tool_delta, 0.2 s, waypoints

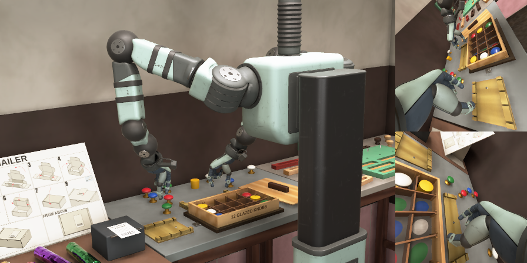R 60 596 1758, 1 100 0, -98 1 21, 23, tips 13 14 104, 12 64 105, 6 37 62, -8 34 55. L -119 541 1521, -1 100 -1, -30 -1 -95, 23, tips 12 -15 104, 12 -64 105, 5 -36 62, -8 -34 55. Base. Camera 1451, -1 22 97, 100 3 0

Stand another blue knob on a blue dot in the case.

R447499500500500502501t499500500i500500500m500500501r500500500 L500500499500500500499t500500500i500500500m500500500r500500500 B500500500
